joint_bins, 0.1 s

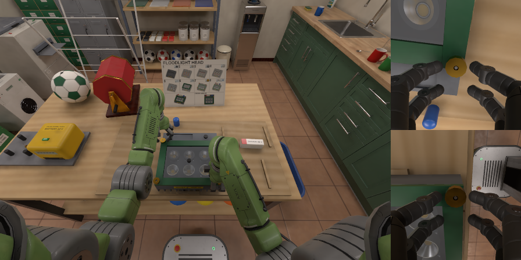R joints -23 -51 87 75 124 142 -34, 354 -84 123, 0 0 -100, -100 -2 0, 34, tips 19 -25 147, 18 25 147, -18 25 147, -18 -25 147. L joints -4 12 49 48 126 140 46, 581 167 123, 0 0 -100, -10 99 0, 34, tips 19 25 146, 18 -25 146, -18 -24 146, -18 25 146. Torso joints 800. Base. Head 0 52. Camera 109 0 780, 62 0 -79, 0 -100 0

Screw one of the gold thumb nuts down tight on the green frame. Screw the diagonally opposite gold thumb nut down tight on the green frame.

128 119 135 126 133 121 88 70 128 128 128 128 128 128 128 128 128 128 128 128 129 129 122 137 123 134 167 69 128 128 128 128 128 128 128 128 128 128 128 128 128 128 128 128 128 128
